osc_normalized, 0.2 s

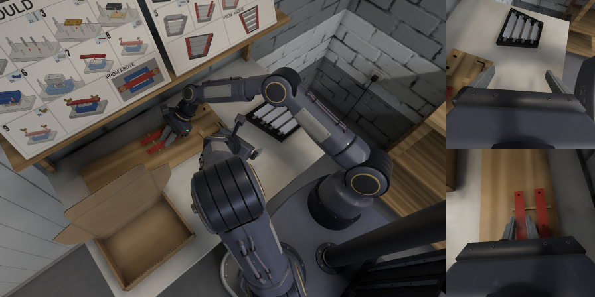R 650 84 852, 9 65 -76, 99 -14 0, 21. L 399 -73 978, 9 -70 -71, -99 -12 0, 110. Base. Camera 146 322 1755, 32 -36 -88, -70 -71 4

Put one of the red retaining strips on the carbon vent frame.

[-0.002, -0.003, 0.008, 0.000, 0.000, 0.000, 1.00, 0.000, 0.000, 0.000, 0.000, 0.000, 0.000, -1.00, 0.000, 0.000, 0.000]
